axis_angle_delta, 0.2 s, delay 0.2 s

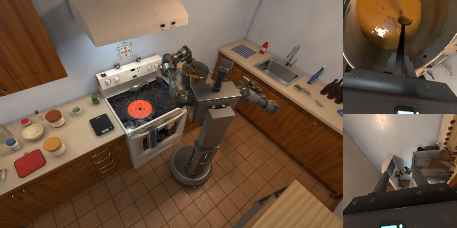R 419 -534 1173, 70 64 32, 28 16 -95, 60. L 596 -41 1210, 2 -50 -87, 57 -70 42, 21. Base. Camera -791 603 2302, 60 -20 -78, -22 -97 7

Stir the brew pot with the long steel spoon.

right position: -0.1 0.1 0.1
left position: -3.6 5.2 2.0; rotation: 0.81 0.53 0.26 12.9; gripper: 0.0
base: 0.0 0.0 0.0
